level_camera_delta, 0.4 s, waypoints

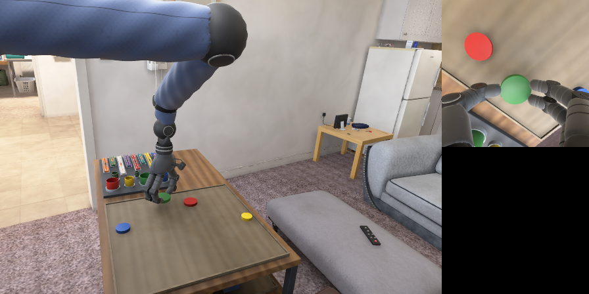R -186 566 940, -3 100 -6, -44 -7 -90, 49, tips 0 -37 163, 15 34 161, -15 35 161. Base. Camera 616, 2 35 94, 100 -5 0

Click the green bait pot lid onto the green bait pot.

R456471571499481500485t500511497i500491496m500491496 B500500500
